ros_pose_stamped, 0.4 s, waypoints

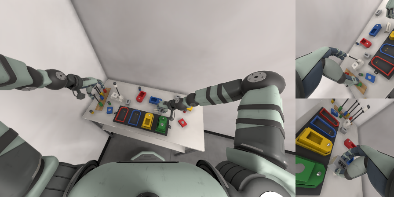R 451 -102 913, 0 0 -100, 63 78 0, 28, tips 13 19 104, 20 59 105, 5 59 105, -9 36 47. L 452 270 1132, 0 1 -100, -90 43 0, 68, tips 12 1 104, 20 -79 105, 6 -79 105, -8 -34 55. Base. Head 0 56. Camera 126 0 1555, 56 0 -83, 0 -100 0
right_pose: {position: {x: 0.4511, y: -0.1016, z: 0.9134}, orientation: {x: 0.332, y: 0.943, z: -0.001, w: 0.002}}
right_gripper: {position: 0.0276}
right_thumb: {thumb_x: 0.0126, thumb_y: 0.0190, thumb_z: 0.1042}
right_index: {index_x: 0.0200, index_y: 0.0590, index_z: 0.1052}
right_middle: {middle_x: 0.0053, middle_y: 0.0594, middle_z: 0.1047}
right_ring: {ring_x: -0.0090, ring_y: 0.0361, ring_z: 0.0467}
left_pose: {position: {x: 0.4520, y: 0.2703, z: 1.1324}, orientation: {x: -0.534, y: 0.846, z: 0.002, w: 0.002}}
left_gripper: {position: 0.0677}
left_thumb: {thumb_x: 0.0124, thumb_y: 0.0010, thumb_z: 0.1042}
left_index: {index_x: 0.0200, index_y: -0.0792, index_z: 0.1053}
left_middle: {middle_x: 0.0055, middle_y: -0.0793, middle_z: 0.1054}
left_ring: {ring_x: -0.0083, ring_y: -0.0339, ring_z: 0.0551}
base: {forward: 0.0000, left: 0.0000, turn_left: 0.000}
head: {pan: -0.002, tilt: 0.977}

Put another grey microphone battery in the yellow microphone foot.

right_pose: {position: {x: 0.4026, y: -0.0105, z: 0.8996}, orientation: {x: 0.170, y: 0.986, z: 0.000, w: 0.001}}
right_gripper: {position: 0.0131}
right_thumb: {thumb_x: 0.0147, thumb_y: 0.0431, thumb_z: 0.0962}
right_index: {index_x: 0.0186, index_y: 0.0457, index_z: 0.1016}
right_middle: {middle_x: 0.0044, middle_y: 0.0482, middle_z: 0.1007}
right_ring: {ring_x: -0.0085, ring_y: 0.0356, ring_z: 0.0470}
left_pose: {position: {x: 0.4520, y: 0.2708, z: 1.1322}, orientation: {x: -0.534, y: 0.846, z: 0.002, w: 0.002}}
left_gripper: {position: 0.0673}
left_thumb: {thumb_x: 0.0123, thumb_y: 0.0007, thumb_z: 0.1043}
left_index: {index_x: 0.0200, index_y: -0.0796, index_z: 0.1053}
left_middle: {middle_x: 0.0055, middle_y: -0.0796, middle_z: 0.1054}
left_ring: {ring_x: -0.0083, ring_y: -0.0339, ring_z: 0.0549}
